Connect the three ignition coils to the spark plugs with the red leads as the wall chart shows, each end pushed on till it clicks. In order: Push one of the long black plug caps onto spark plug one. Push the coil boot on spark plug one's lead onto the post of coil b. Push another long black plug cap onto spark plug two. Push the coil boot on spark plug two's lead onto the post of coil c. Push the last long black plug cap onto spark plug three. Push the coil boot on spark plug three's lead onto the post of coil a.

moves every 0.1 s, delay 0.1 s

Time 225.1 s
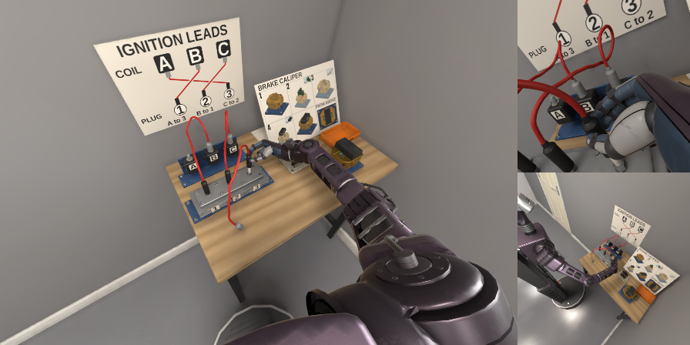C552 R492632370415540467464501593012t513525604i520551605m505549605r491536547l482535543e560604302 E477551

hold
hold
R500502499t504521493i498489496m499489494
R500504498t504525490i497488495m499487493
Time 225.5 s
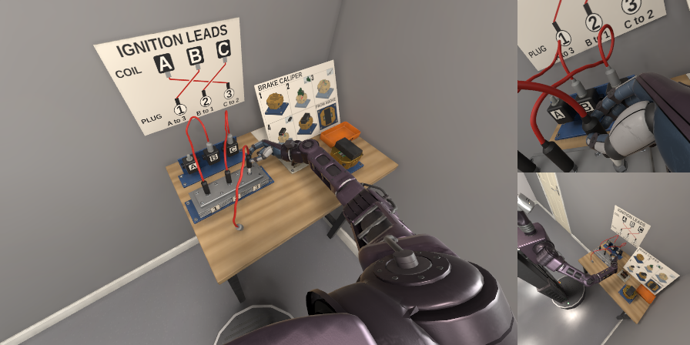C552 R492633370415540467464501593012t513525604i520550605m505549605r491536547l482535543e560604302 E477551

R500508498t504526490i497487495
R499510498t504527489i497486494m499486493
R499512499t505530487i498484494m499485492
R499514498t505533484i498483492m499483490
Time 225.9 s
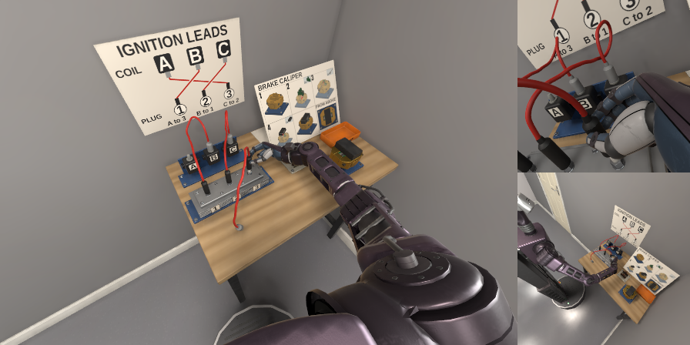C552 R492636370414540467464500593011t513526604i519551605m503549605r491536547l482535543e558605302 E477551

R499515498t506534483i497482492m500482490
R500516498500500499500i496481491m500482489
R499518498t502533483
R499520498
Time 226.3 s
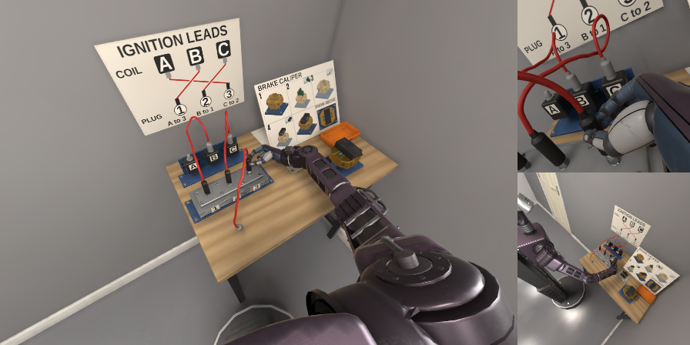C552 R492640371414539467464499593010t518527604i514549604m505550605r491536547l482535543e555606303 E477551

R498515498t498532484i503483493
hold
Rt495531483
Rt500526486i495485493m500493497
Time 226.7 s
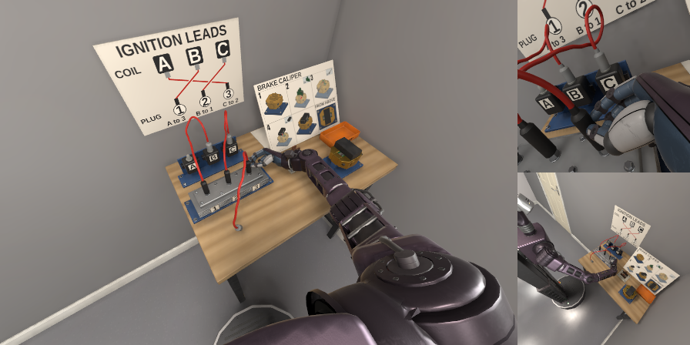C552 R492643371414539467464500593000t517533602i524549605m504533596r491536547l482535543e553606302 E477551

hold
Rt501526485m500503503
R494506499
R494511499i497483492m500501501
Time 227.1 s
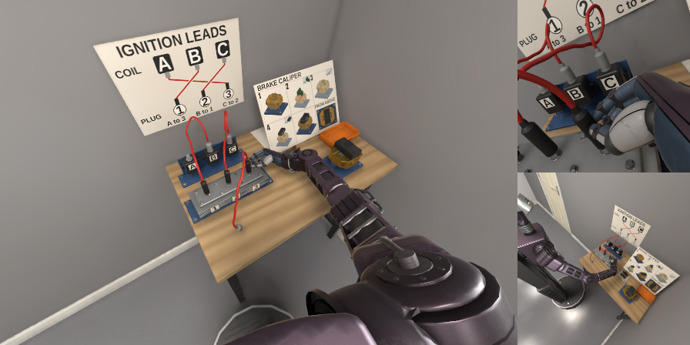C552 R492643371414539467464500593000t515535602i519550605m504534598r491536547l482535543e553606303 E477551

R494512499
hold
Rt499521488i500484493
hold
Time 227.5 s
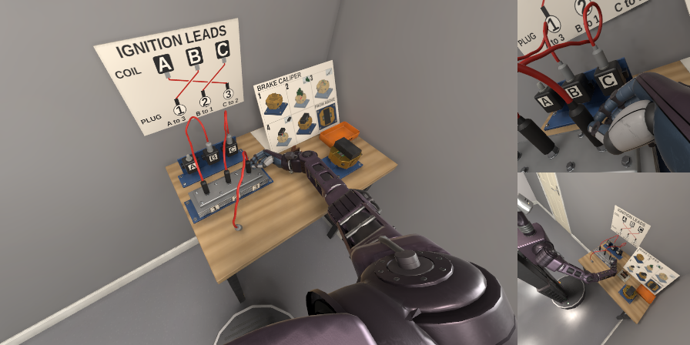C552 R492645371414539467464500593000t518536601i517549604m504535598r491536547l482535543e551606303 E477551

hold
Rt499523487i497484493
Rt499524486m500499499
R495501499t499519490i498488495m500503501r500500501l500500501
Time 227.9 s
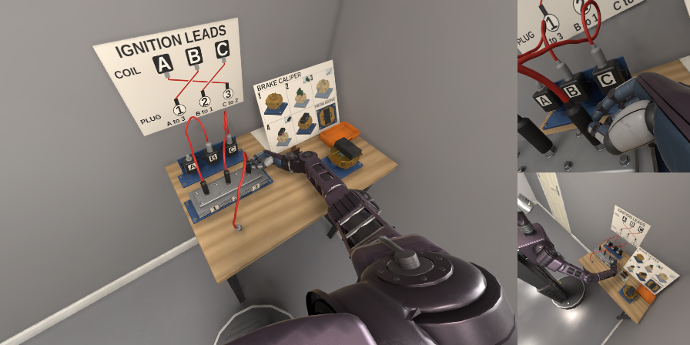C552 R492645371414539467464500593000t516535601i519549604m504535598r491536547l482535543e551606303 E477551

R501499500t498501499i500500499m501515505r500500503l501499503
R505497502t496484503i501512501m501524507r500499505l501497504
R508495503500500498500t497476504i501515501m501525505r500498506l500499503
R512494502498501494500i501513501
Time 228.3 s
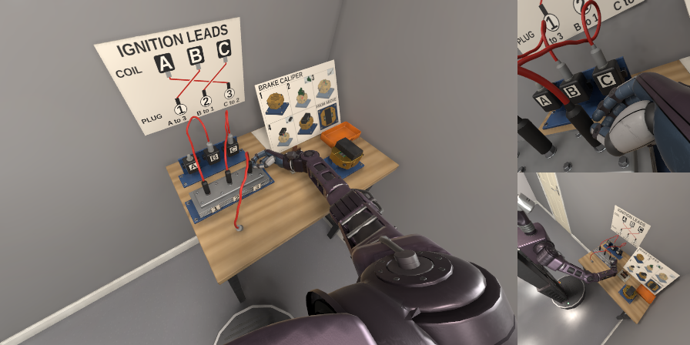C552 R496644371415540467464501593019t513525603i520558605m505556604r492535552l482533547e554606302 E477551

R511494499497501489500t499490501m500507501r500499503l500500501
R509495495495501485500l500500501
R505495492495501483500r500500502l500500501e530484500
R503496487495502481500r500500501l500500501
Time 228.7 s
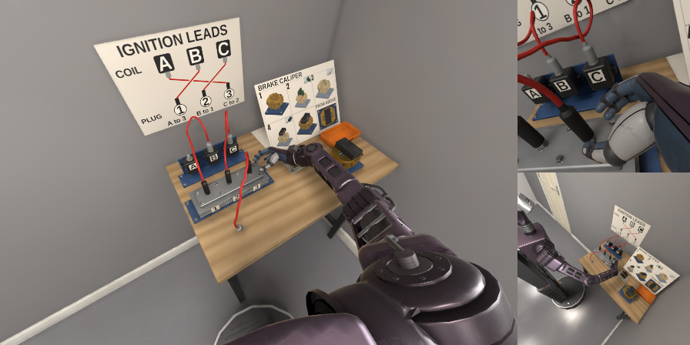C552 R499643370422553466467512594036t512515604i520564605m505563605r492534555l482533548e563602303 E477551

R502497482496502480500l501500501
R500499475498503480500l501500501
R498501467500503481500
R495504457503502483500l500500501
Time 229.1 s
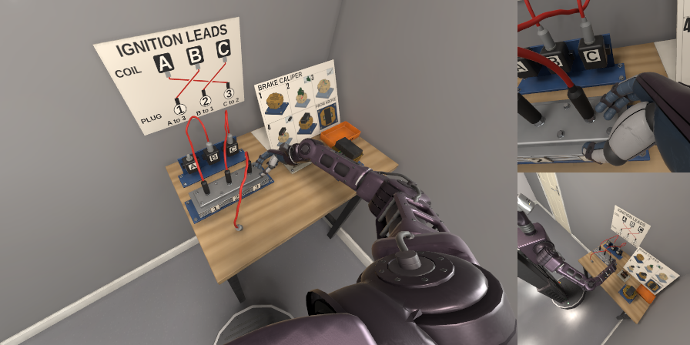C552 R500643362438571467475522594036t512515604i520564605m505563605r492534555l482533549e574593302 E477551

R492507448506501485500
R489509444510501489500
R487511442513500493500
R486511446516499498500
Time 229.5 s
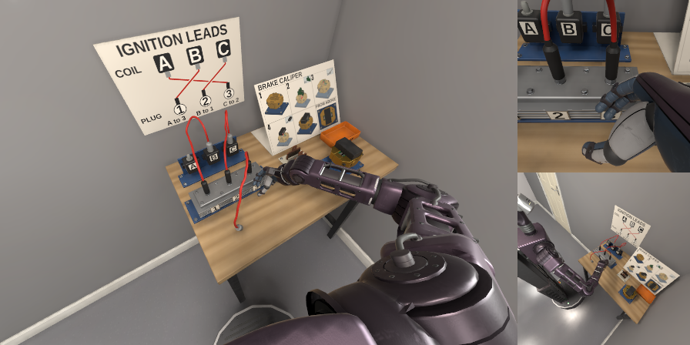C552 R497647342450583477479514597036t512515604i520564605m505563605r492534556l482533550e582594295 E477551

R486512450518498501500
R486511458520497504500
R488511465520497505500
R489511473518497506500
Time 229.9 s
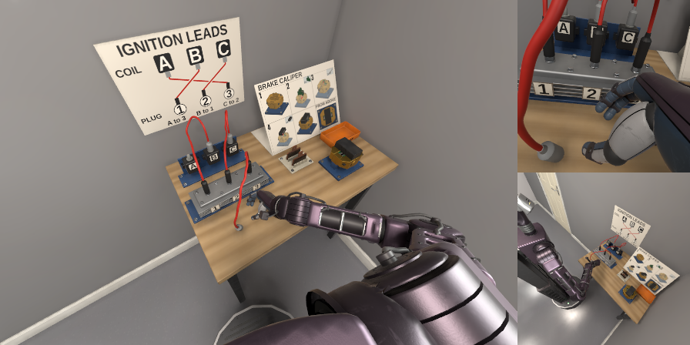C552 R493651325447585496476489597036t512515604i520564605m505563605r492534556l482533550e584605280 E477551

R490511477517497506500
R491511484514497505500
R492512489510498504500
R493509494506499502500
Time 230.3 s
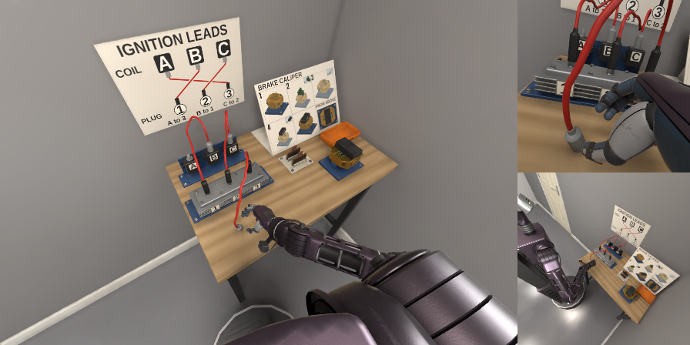C552 R489655319441580510474470592036t512515604i520564605m505563605r492534556l482533550e581613266 E477551

hold
R498501499501500500500
R499500500
hold
R498502501t500505500i500495500m500495500
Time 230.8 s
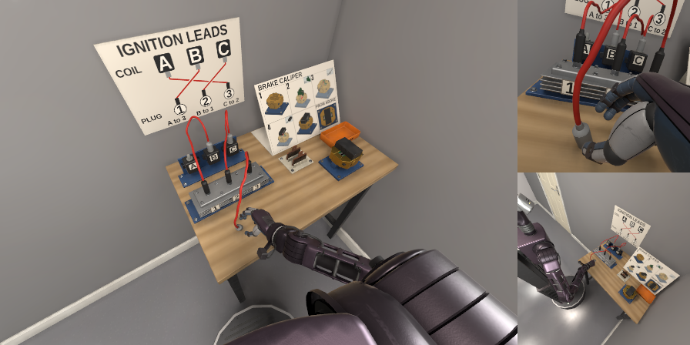C552 R489656318440579512474467591036t512515604i520564605m505563605r492534556l482533550e580615263 E477551

R493509501
R488515502t500505500i500495500m500495500
R486518502t500504500i500495500m500495500
R487516502t500504500i500496500m500495500
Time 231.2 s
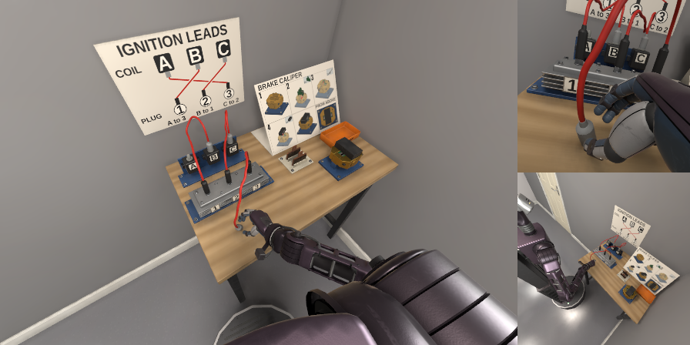C552 R486660319440579511474467591025t512520604i520558605m505558605r492534556l482533550e575618262 E477551

R492510501t500504500i500495500m500495500
Rt500504500i500495500m500494500
R499501500t500504500i500495500m500494500
Rt500502499i499499499m500499499
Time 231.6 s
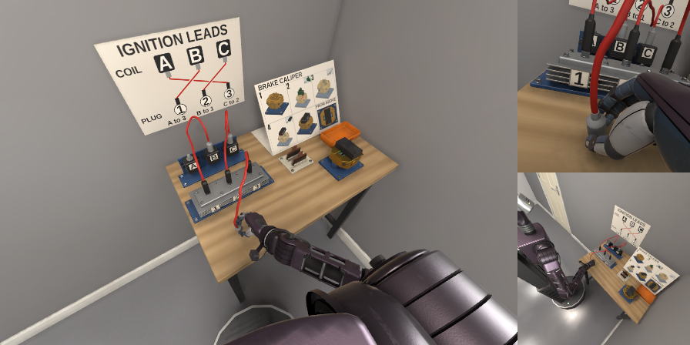C552 R483663319440579512474467591017t513523605i520553606m505552606r492534556l482533550e573619261 E477551

R499500500500499500500t501510497i499496498m500496497r500500499l500500499
Rt502518494i498493497m500493496r500500497l500500498
R499500500t502521493i499491497m500491496l501500498
Rt502519493l501501498
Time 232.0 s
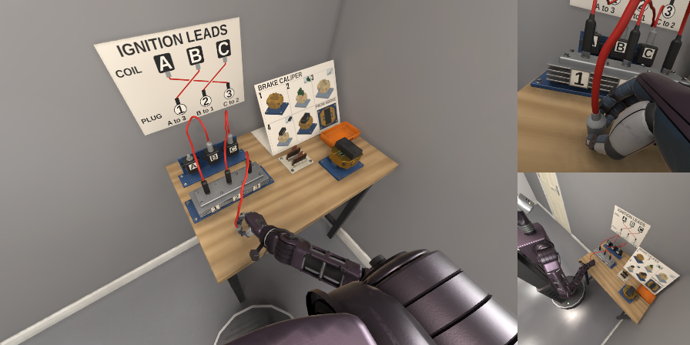C552 R483663319440579511474467591014t513525604i520553605m505552605r492534554l482533548e573619262 E477551

Rt502519493i499490497m499490496r500500498l501501498
Rr500500498
R499501500r500500498l500500498
hold
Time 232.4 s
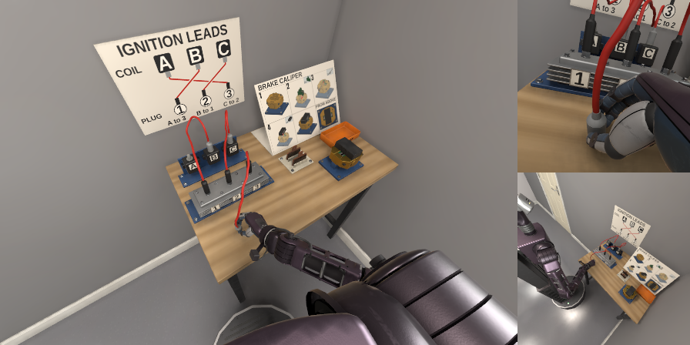C552 R483663319440579511474467591014t513526604i520553605m505552605r492534551l482534546e573619262 E477551

Rr500500498l500500498
hold
hold
R499491500r500501498l500501499
R498480500499500502500e509492511
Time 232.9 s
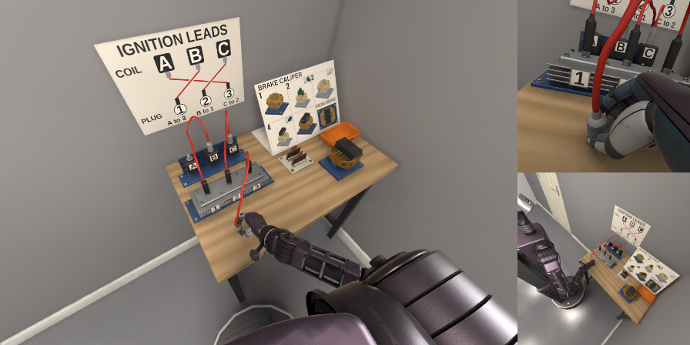C552 R483663319440579511474467591014t513526604i521553605m505552605r492534549l482534544e573619262 E477551

R493466502496501507500
R488458504494501511500
R482454506491501515500
R477454507490502517500
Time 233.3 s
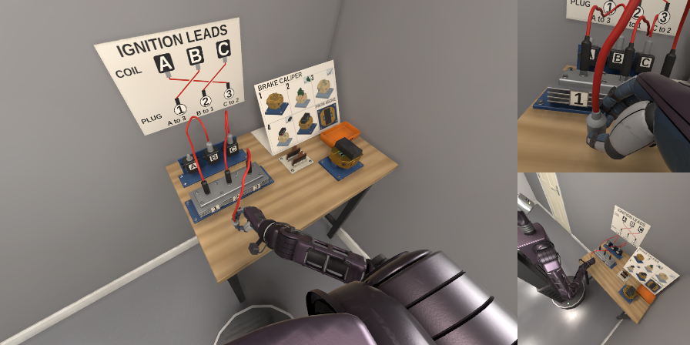C552 R480650320432573507478470593014t513526604i521553605m505552605r492535548l482535543e576616269 E477551

R472454508490503518500
R468453510490504517500e481505518
R465453512491505515500
R463455513491505513500
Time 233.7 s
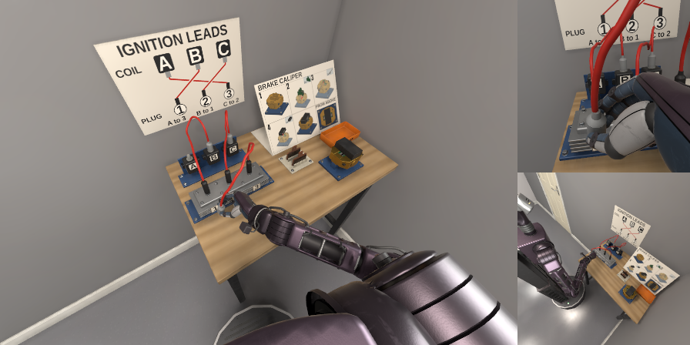C552 R469632323417556502488479597014t513526604i520553605m505552605r492535548l482535543e569618275 E477551

R460457514492506511500
R459460515492507509500
R459466516493508507500
R462474516493508505500e448505514
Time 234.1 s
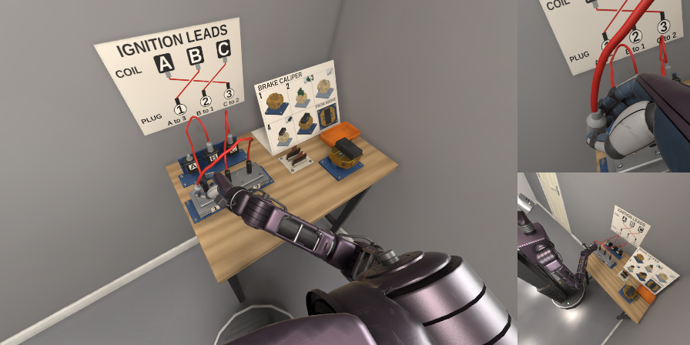C552 R454615329410544503498490599014t513526604i520553605m505551605r492535548l482535543e550622281 E477551

R465482517494509503500e450501512
R467490518495509501500e454498510
R467497519495510499500t501518494r500501499l500500499e457494512
R466504521495511498500e460488518
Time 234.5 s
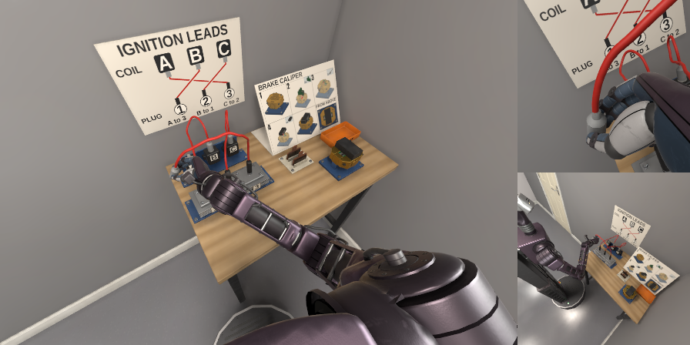C552 R440609336410542510510498599014t513526604i520553605m505551605r492535548l482535543e532621285 E477551

R467511524494513496500e460485518
R468517527494515494500e455485511
R472522528494516491500e452485505
R477524526495516489500e457481508
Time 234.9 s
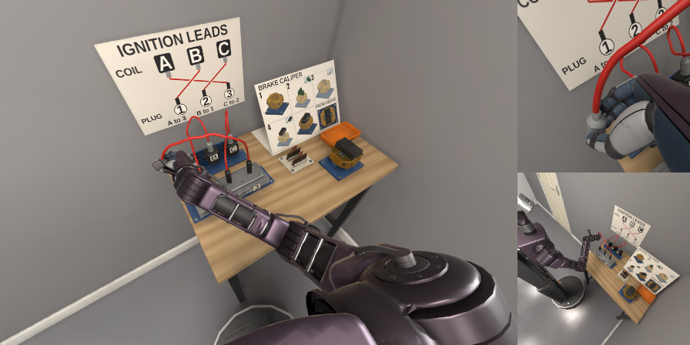C552 R428614346415548522528505596014t513525604i520552605m505551605r492535547l482535542e515616290 E477551

R484524525495515488500e466476515
R490523525496515488500e472472520
R497520524496513489500e477472519
R502516523496512490500e479473516
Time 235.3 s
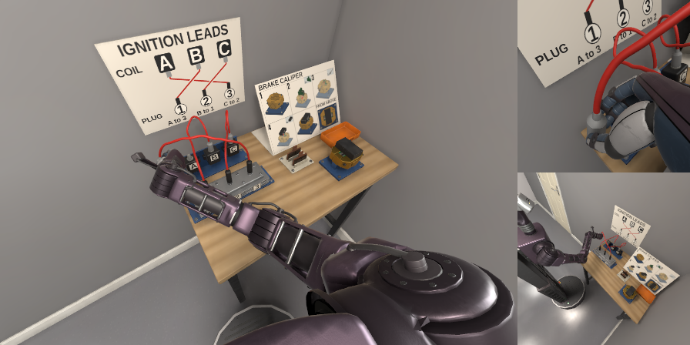C552 R422624356429562534547505588014t513525604i520552605m505551605r492535547l482535542e504606296 E477551

R506512522496510491500e484475514
R511509524497509491500e487476515
R518506527498508491500e495477517
R524503530498507493500e501478519
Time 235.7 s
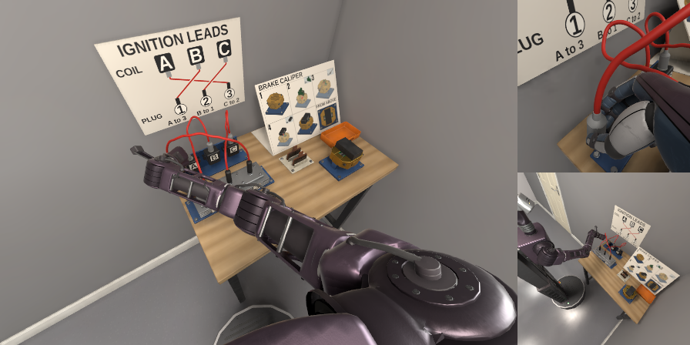C552 R426629366442571540559502581014t513525604i520552605m505551605r492535547l482535542e498596302 E477551

R525501527498504495500e507483517
R522500521499502497500t502521493i498489497m500490496r499501500e510490513
R513499510
R505499503
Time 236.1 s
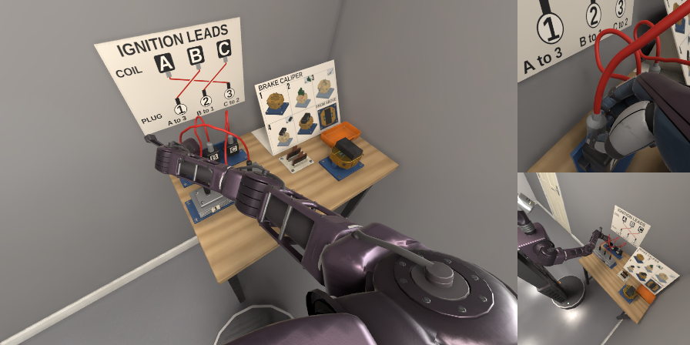C552 R434630376449575542563500578014t513525604i520552605m505551605r491536547l482535542e501592307 E477551

Rt502522492m499489495
hold
hold
hold
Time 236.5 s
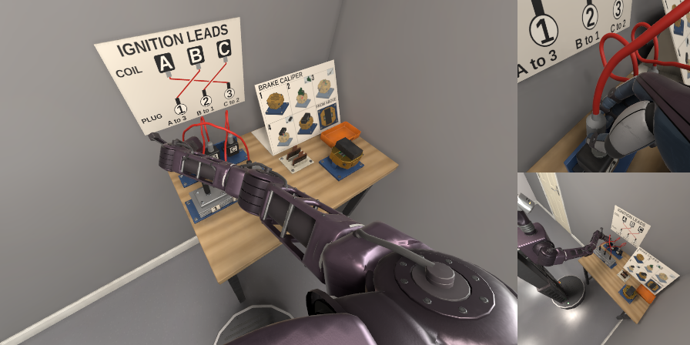C552 R435630377449575542563500578013t513525604i520552606m505551605r491536547l482535542e501592307 E477551

hold
R501499498
hold
R501499498
hold
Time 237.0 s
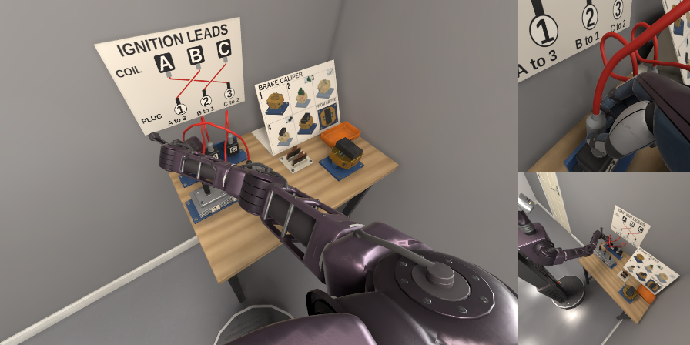C552 R435630376449575542563500578013t513525604i520552606m505551605r491536547l482535542e502592307 E477551

hold
R500500498501498498500
R501502498502496495500
R501504498502495494500
R501505499501495495500
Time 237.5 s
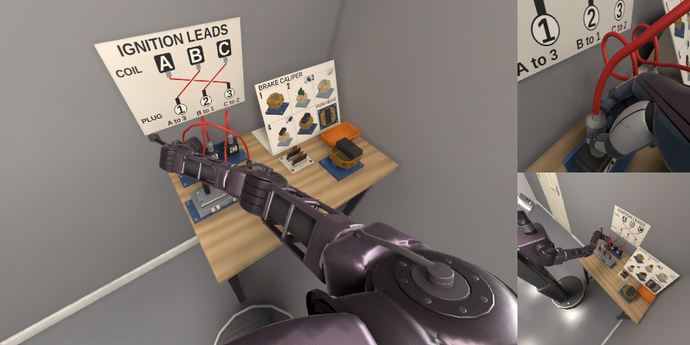C552 R435630376451577541560496580013t513525604i520552606m505551605r491536547l482535542e502592307 E477551

R500506499501496497500
R500506499
R500504498
hold
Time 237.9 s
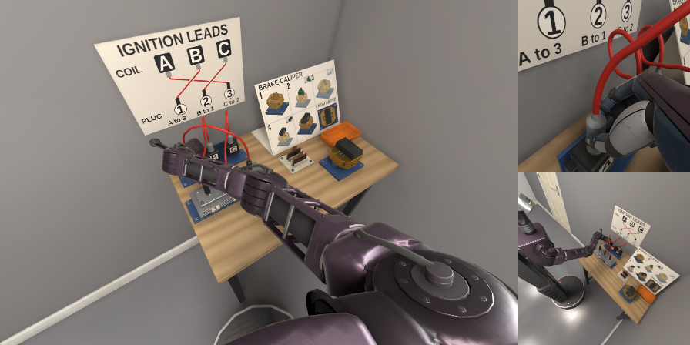C552 R435633376452578540557493582013t513525604i520552606m505551605r491536547l482535542e502593307 E477551

hold
hold
R499502499501500497500t503531486i497484494m500484492l500500501
R499505499501500495500t504535482i497481492m499482490
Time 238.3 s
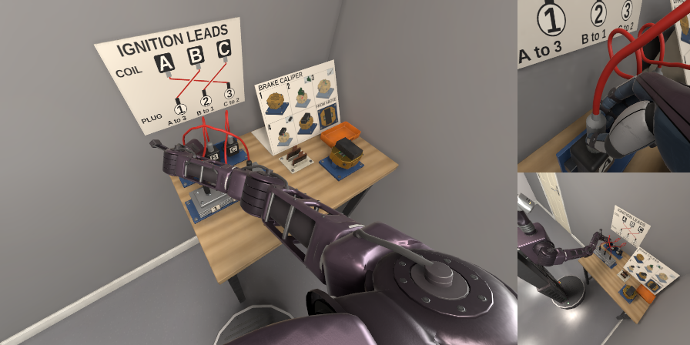C552 R435634376453578540557492582013t513525604i520552605m506551605r491536547l481535542e502593306 E477551

R498508498502500493500t504536482e487493497
R499512498502500493500t505537481m495482490e485493497
R499515499502501492500i494484493m495481490l501500500e482492494
R500515500501500493500e482495493
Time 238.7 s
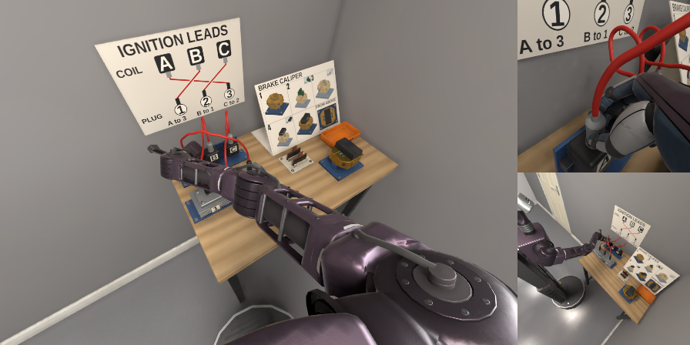C552 R435636377460581543556484581012t511526604i525550605m506552606r491536547l481535543e496590306 E477551

R500515500500500495500t507535482i492483493m498479489
Rt505534482
hold
Ri496477491
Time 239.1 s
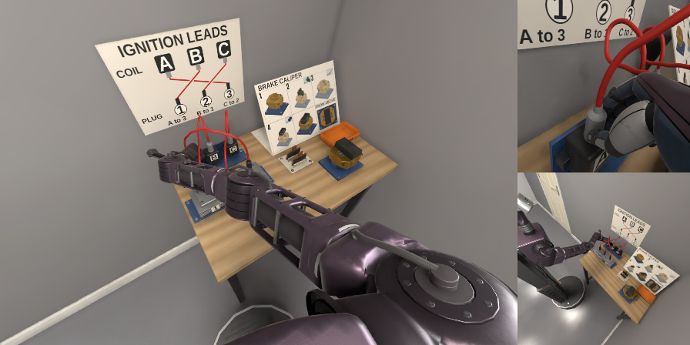C552 R435638376463582544555481581011t514529603i520555606m503550606r491536547l482535543e494590305 E477551

hold
R500504501t503529486i496480492m501484491
R500498499t500511496i494493497m501498497r500500502l501499503
R501494496t498488501i496507499m501514500r501497505l501498506
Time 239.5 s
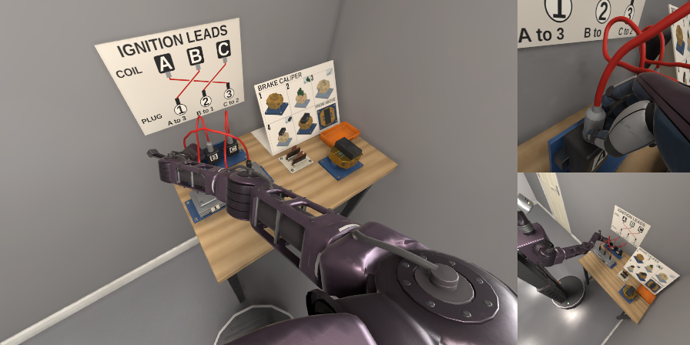C552 R435638376463582543555482581011t515529604i522555606m503550605r491536548l482535543e495590305 E477551

R503491493t498480501i498514499m501518500r501497506l500499504e518502509
R505488488501497504500t498477501i499515499m501520501r500499505e528505513
R506485482501493509500t499487500i499511499m501511500r500500504l500500501
R507484477501490512500t500496500i499503500m501504500r500500502
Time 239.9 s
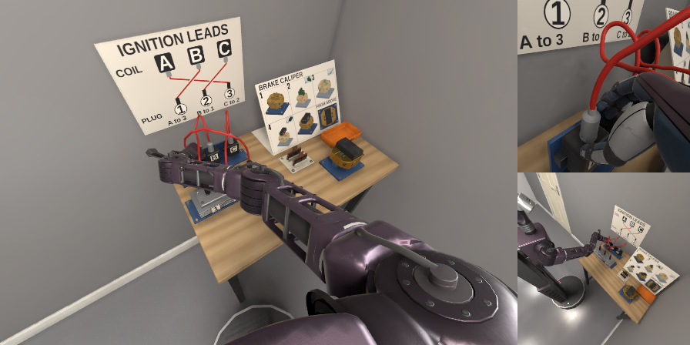C552 R437634372458580542553484583049t512508605i520570605m505570605r492534554l482534548e506592309 E477551

R507483474501488514500l500500501
R505482471501488515500l500500501
R504482468501487515500l500500501
R504481464501487515500
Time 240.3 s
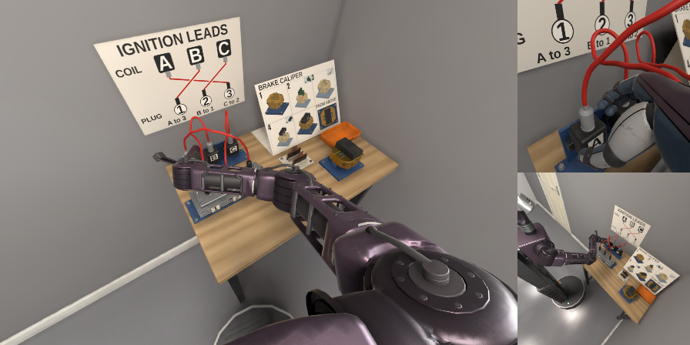C552 R439627361437570535542492591049t513508605i520570605m505570605r492534555l482533549e523597311 E477551

R504479461501487515500e537507499
R505477457501488515500e534506498
R505476453501488514500e530506496
R505476452501490512500e523507494
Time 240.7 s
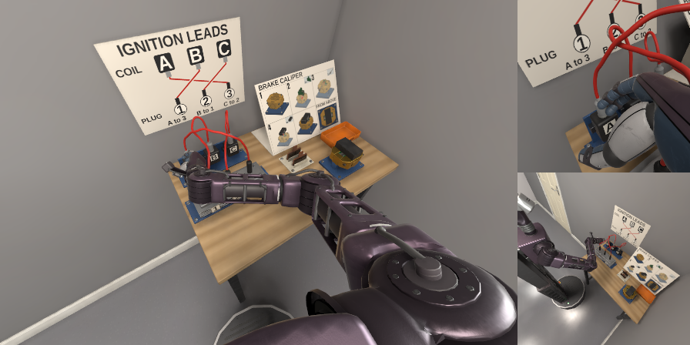C552 R440618345420555524527498596049t513508605i520570605m505570605r492534555l482533549e536600310 E477551

R504476453500492509500e515507493
R503479458500495506500e508506494
R501484468500497503500e502505496
R500490480e499503498
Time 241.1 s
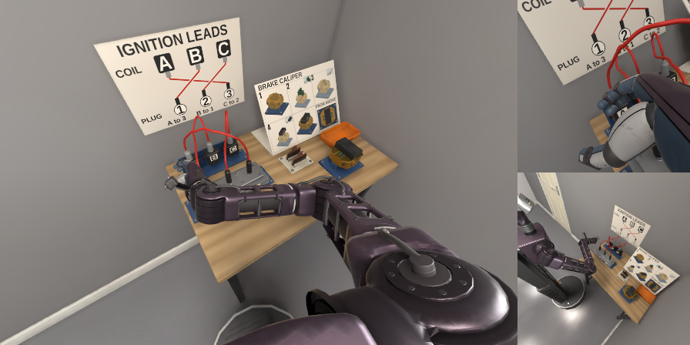C552 R442610329414548517520500598049t513508605i520570605m505570605r492534555l482533549e540603309 E477551

R499496491e499501499
R499499497
hold
hold
hold
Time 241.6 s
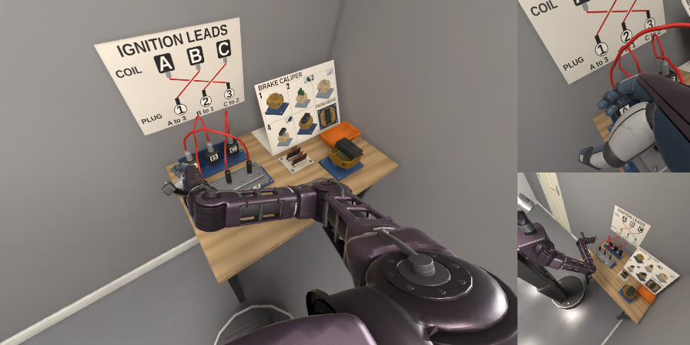C552 R442609327414547517519500598049t513508605i520570605m505570605r492534555l482533549e540603308 E477551

hold
R498500499
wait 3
R499500499
hold
